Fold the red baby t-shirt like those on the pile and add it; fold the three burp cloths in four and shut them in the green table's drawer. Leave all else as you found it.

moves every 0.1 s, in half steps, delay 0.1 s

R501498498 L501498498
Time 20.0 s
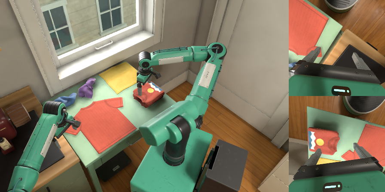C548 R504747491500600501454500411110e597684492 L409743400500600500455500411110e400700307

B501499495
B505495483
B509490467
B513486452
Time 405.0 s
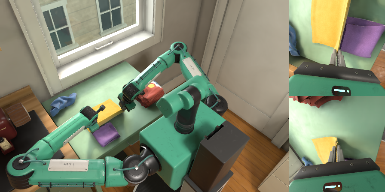C548 R471772470474594522561534428005e553701519 L428772435486594532561534428004e396699337

hold
R503496503500500497500 L499496502499500502500
R495486512491500492500 L495484506492500494500
R488474521481500489500 L488472514486500486500
R483474527476500485500 L485472521481502482500
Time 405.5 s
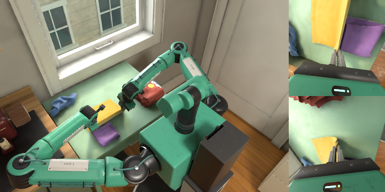C548 R470771471476595520562531427005e553701519 L428771436488595530562531428004e396698338

R481480529476500482500 L484482526477502481500
R476490532474500481500 L481490529475500479500
R475496536473500480500 L479494532474500478500
R474500538474500478500 L475498536471500476500e504498576
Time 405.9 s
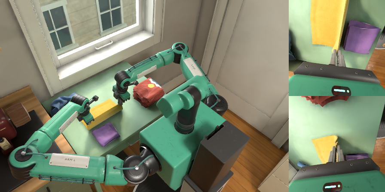C548 R465767477488599501564509424005e554703520 L424768441502599514564510424004e396696345

R472502539474500478500 L472500539471500476500e506504583
R470510542474500478500 L472508539472500477500e508516587
R470518542475500479500 L471518541472500477500e511526590
R471528541477500481500 L472528539474502478500e516532594
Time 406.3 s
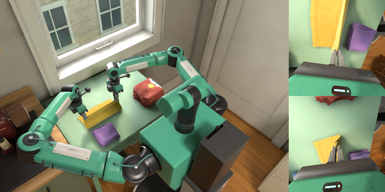C548 R459768486504598481563483425005e547709517 L417769449520598493564482425004e397697361

R474534538477500481500 L475534536475502479500
R476534532479500482500 L480534530477500481500
R481532526482500485500 L485532524479500482500
R486532523482500485500 L486530520477500484500
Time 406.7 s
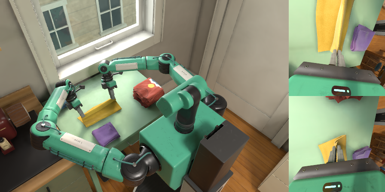C548 R452775494519591464559460430005e535717511 L411776457536590475558457431004e400705380

R488532521482500485500 L489532519479500485500
R492532516484500484500 L493532515482500485500
R495530509487500487500 L498530509483502486500
R499516504492500494500 L500516503
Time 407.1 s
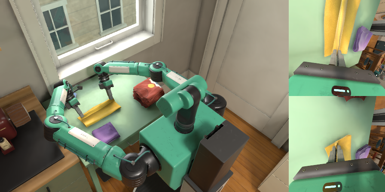C548 R449783499529582451553444437005e523725501 L408783462547579462552440439004e406715395

L503504500496500499500
hold
L503498497500500500500
L501498498
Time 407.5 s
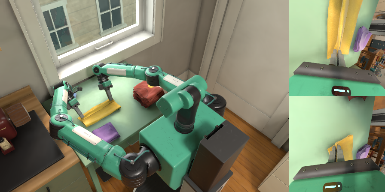C548 R449785500531580448552440439005e519728497 L408786462549576458550436442004e409718399

hold
R507498498 L503498500
R508498499 L504498501
hold
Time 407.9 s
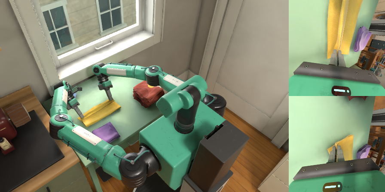C548 R449785500531580449552440439005e519728497 L408786462549576458549436441004e409718399

hold
hold
R505496497500500500506 L504496495500500500510
R508494494500500500513 L505494494500500500514
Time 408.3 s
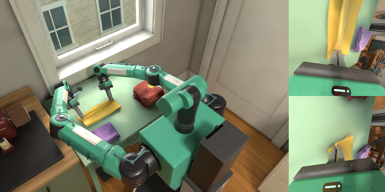C548 R449785500531580449552440439005e520728498 L408786462549576458549436441004e409718399

R508492494 L508492494
R505494497502500501500 L505492497
R495494509508500506500 L492494509503500503500
R484494523513500513500 L481496523506500505500
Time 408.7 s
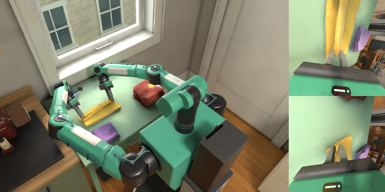C548 R450785499531581449552441438018e521727499 L409785462549576458549436441018e408717398

R483494527514500517500e500480503 L480496527508500506500
R485494524516502518500 L481494523509500508500
R489490519517502517500 L486492514511500509500
R493486518516502516504 L492490509512500510503
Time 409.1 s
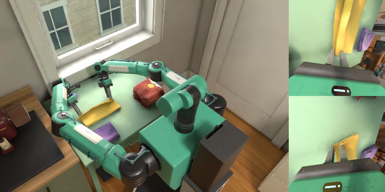C548 R445783505520589459558455432018e523723502 L404784467546581463552442438018e411717402

R498480514514502517500 L496484502515504513500
R504476514516504518506 L498476496520510514500
R509474511513504516500 L502472494519512511500
R512476507511502512500 L503474497516512508500e491468477
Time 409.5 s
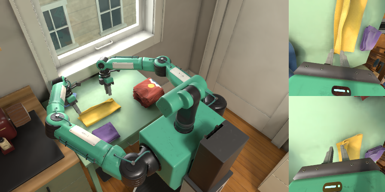C548 R445780508508595470561471426024e531718508 L403780468536589472554455428021e407712396

R509476508508502509500 L501478498514512509500e494474482
R509476511508502509506 L500476497515514507505
R514470512507504511500 L501476496519520508500
R516466516507504511500e536478517 L502478494521526509500
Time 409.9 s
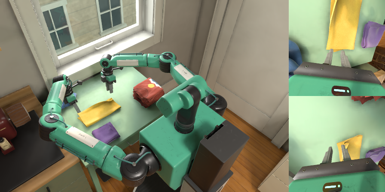C548 R447775511500597476562481424030e538715513 L402776468528594479548467418026e404705389

R517468520504504511500 L504484495518528507500
R519474521502504510504 L504494495515528504500
R519478521502504507500 L507500495512528505500
R519476521501504506500 L508498494512530505503
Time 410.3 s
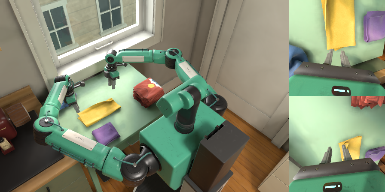C548 R450769515492597479560488421034e546711517 L403774467520597486531480407026e402702383

R520476519499504507500 L506498492513532503500
R522478524499504507505 L506498492513532503500
R522478524499504507500 L511500491512532505500
R522478524499504507500 L511502491512532505500
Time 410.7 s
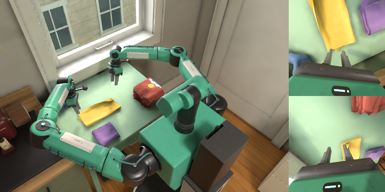C548 R454764520487597479558491419039e553710520 L404774465514599491508490401029e400702378

R519482521 L508502491509528502500
R516488516500502503500e510492503 L506500492507522501500
R513492513499502504500 L504500493504518501500
R514490512499502504503 L506500492504518501500e500496497
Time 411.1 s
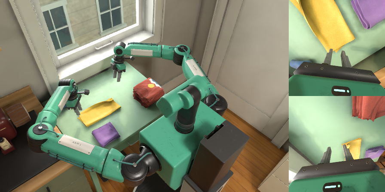C548 R458761525483596479557493418039e559708522 L405774464511599495488496401029e399702374

R514490512 L508502494506518502500
R514490514499502502500 L508502494506518502503
R513490513497504503500 L508502491504518501500
R515492513499504504500 L506502492504520501500
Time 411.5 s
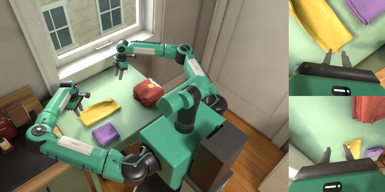C548 R460759527481596479556493417042e562708523 L407775463509600497474500403032e398702372

R517492514499502504500 L506502492506520502500
R515492513499502504503 L508502494506520502500
R514492514 L509504492504520501500
R514494514499502502503 L508504491503520503500
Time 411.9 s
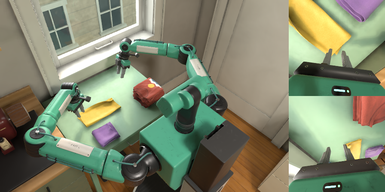C548 R463758531477595478554494416046e567708524 L408776461508600500460503408032e397702370

R514494514497502503500 L508504491503522503500
R517494514497502503500 L509504492504522501500
R518494515499502504500 L509504492504522501500
R516494516 L509504492504522501500
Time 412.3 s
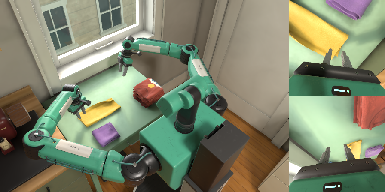C548 R466757534475594477553493416046e570709525 L410777460507600501446505416032e397704367

R516494516499502502503 L508506491504522501500
R516496516497504503504 L508506491504522501503
R517498517 L508506491505522504500
R517498514497502503500e509502502 L509506492505522504500
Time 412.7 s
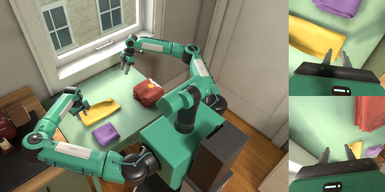C548 R469756538473593477552494415050e574710525 L411779458506600504432507427032e396705365

R510496506e506496499 L508504494503514500500
R504498501e497500500 L503500497500504500503e502500504
L500498497500500500503e502494507
Le501498506
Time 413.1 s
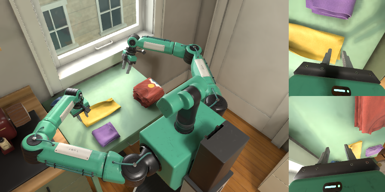C548 R471756540472593476551493414050e576710526 L412780457505600505426507433035e396705364

hold
L501500498
hold
hold
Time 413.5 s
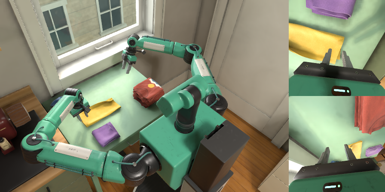C548 R471756540472593476551493414050e576709526 L412780457506600505426507433035e396705364

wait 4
R500496500
hold
hold
hold
L499492504500490500500
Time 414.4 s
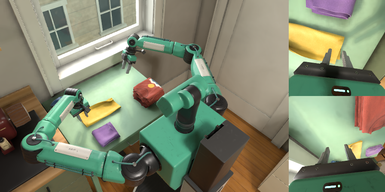C548 R471756540472593476551493414050e576709526 L412780457506600505426507433035e396705364

L494484510498482499500
L493482512498478499500
L493486512498476499500
L494488510498474499500
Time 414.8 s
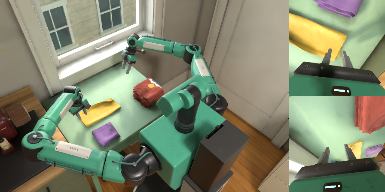C548 R471756540472593476551493414050e576709526 L410777459506600505436507424035e396704365

L494490510498474499500
R499500494 L494494510498472499500
R498502493500500500497 L492498509498472499500
R496502489503498500500 L494500510498470499500
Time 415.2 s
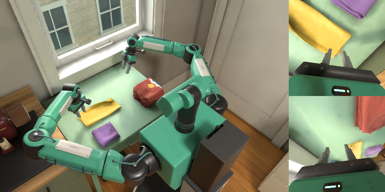C548 R471756539472593476551493414050e576709526 L409776462506600504453507412035e397703367

R493504484504498498500 L494500510498470499500
R490506478503498497500 L494498510498468499500e506492515
R485508474503498497500 L494498508498468499497e506492515
R482510472505496497500 L494496510498468499500e504500514
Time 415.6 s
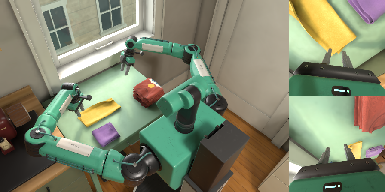C548 R468758536473594477552494415047e574709525 L407776464506600505475506403035e397703370

R480510468507496495497 L495498509498466499500
R477512462507496495500 L495500509498464499500
R476514460507494495500 L494500508498464499500
R480514465504496495500 L495498506498470499500
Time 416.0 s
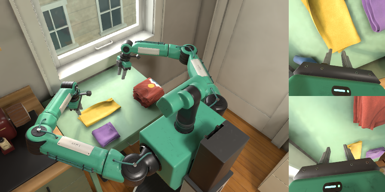C548 R463761529477596481555496416044e569709525 L405776467506600505501505400032e398702372

R483510470504496495500 L497498503498478499500
R486508476505496497500 L499498504498482499500
R486508476504496498500e477498494 L499498504500482500500
R485510474503498497500e475496492 L499498504500480500500
